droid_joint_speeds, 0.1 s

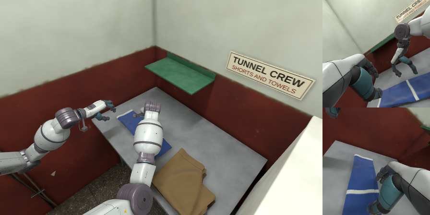R joints 82 5 -43 66 52 -75 -17, 869 124 108, -5 0 -100, 55 83 -3, 80, tips 21 8 153, 30 108 155, 6 108 154. L joints 41 30 -11 135 3 -79 32, 693 244 240, 54 5 -84, -84 -8 -54, 38, tips 21 -29 154, 30 -87 155, 6 -87 154. Torso joints 458. Base. Camera 364 -480 952, 55 50 -67, 68 -74 0

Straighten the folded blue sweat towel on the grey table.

[0.02, -0.07, -0.06, -0.13, 0.17, -0.03, -0.44, 0.32, 0.000, 0.000, 0.000, 0.000, 0.000, 0.000, 0.000, 0.000, 0.000, 0.00, 0.00, 0.00, 0.00, 0.00, 0.00, 0.00, 0.68, 0.000, 0.000, 0.000, 0.000, 0.000, 0.000, 0.000, 0.000, 0.000, 0.000, 0.000, 0.000, 0.00]
